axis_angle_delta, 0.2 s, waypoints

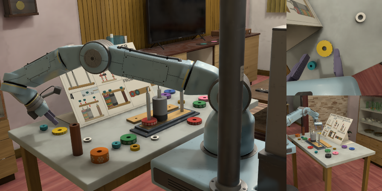R 617 278 64, -20 -54 -82, -94 34 0, 69. Base. Camera -436 779 489, 71 -64 -30, -68 -73 -5

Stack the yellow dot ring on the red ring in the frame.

position: 0.8 0.0 -0.2; rotation: 0.32 -0.77 0.56 0.2
base: 0.0 0.0 0.0
